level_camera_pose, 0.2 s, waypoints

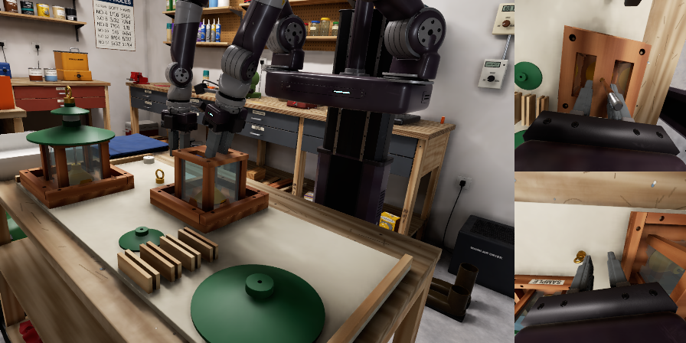R -213 263 944, 0 100 0, 88 0 -47, 28. L -87 214 792, -22 96 19, 66 0 75, 29. Base. Camera 1175, 2 31 95, 100 -7 0
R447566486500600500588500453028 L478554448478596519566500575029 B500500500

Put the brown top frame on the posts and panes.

L478554448478596519566500575044
